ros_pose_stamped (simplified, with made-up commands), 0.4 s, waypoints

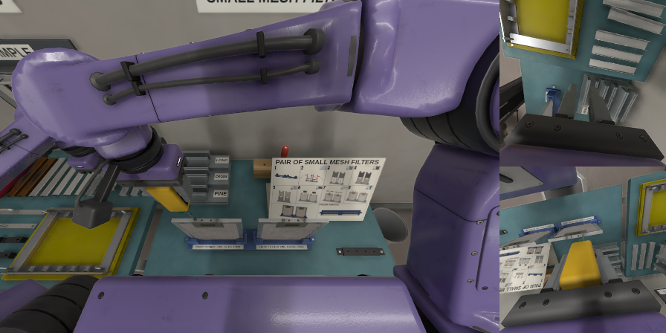R 271 154 1144, 1 0 -100, -1 100 0, 46. L 402 415 1011, 0 0 -100, 100 0 0, 26. Base. Head 0 55. Camera 123 0 1451, 57 0 -82, 0 -100 0
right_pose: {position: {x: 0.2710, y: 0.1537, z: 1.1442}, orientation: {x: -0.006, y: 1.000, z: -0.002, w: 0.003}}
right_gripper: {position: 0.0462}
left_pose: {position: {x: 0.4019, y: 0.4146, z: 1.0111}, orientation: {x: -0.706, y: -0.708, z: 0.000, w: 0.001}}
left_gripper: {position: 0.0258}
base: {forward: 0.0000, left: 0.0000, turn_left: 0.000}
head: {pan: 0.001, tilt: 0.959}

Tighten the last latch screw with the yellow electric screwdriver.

right_pose: {position: {x: 0.2703, y: 0.1544, z: 1.1422}, orientation: {x: -0.006, y: 1.000, z: -0.002, w: 0.003}}
right_gripper: {position: 0.0362}
left_pose: {position: {x: 0.4016, y: 0.4151, z: 1.0107}, orientation: {x: -0.706, y: -0.708, z: 0.000, w: 0.001}}
base: {forward: -0.0002, left: 0.0000, turn_left: 0.000}
head: {pan: 0.000, tilt: 0.959}
